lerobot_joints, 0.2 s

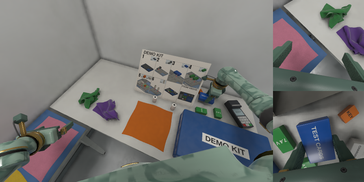R joints 30 52 -23 59 85 -96 -34, 425 -565 57, 0 -1 -100, 78 -63 1, 58. L joints -19 50 -8 144 36 -83 69, 353 298 178, 67 1 -74, -1 -100 -2, 110. Torso joints 419. Base. Head -12 52. Camera 115 -15 649, 61 -12 -78, -20 -98 0
{"right_j1.pos": 29.5, "right_j2.pos": 52.5, "right_j3.pos": -22.9, "right_j4.pos": 59.3, "right_j5.pos": 85.5, "right_j6.pos": -95.5, "right_j7.pos": -34.0, "right_grip.pos": 52, "left_j1.pos": -19.1, "left_j2.pos": 50.3, "left_j3.pos": -8.1, "left_j4.pos": 143.6, "left_j5.pos": 35.8, "left_j6.pos": -83.4, "left_j7.pos": 68.9, "left_grip.pos": 100, "t1.pos": 418.8, "forward.pos": 0.0, "left.pos": 0.0, "turn_left.pos": 0.0, "pan.pos": -11.5, "tilt.pos": 51.6}

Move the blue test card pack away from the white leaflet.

{"right_j1.pos": 24.5, "right_j2.pos": 59.0, "right_j3.pos": -21.0, "right_j4.pos": 71.5, "right_j5.pos": 92.3, "right_j6.pos": -100.5, "right_j7.pos": -25.7, "right_grip.pos": 50, "left_j1.pos": -19.2, "left_j2.pos": 50.3, "left_j3.pos": -8.1, "left_j4.pos": 143.6, "left_j5.pos": 35.7, "left_j6.pos": -83.4, "left_j7.pos": 69.0, "left_grip.pos": 100, "t1.pos": 418.9, "forward.pos": 0.0, "left.pos": 0.0, "turn_left.pos": 0.0, "pan.pos": -11.5, "tilt.pos": 51.6}
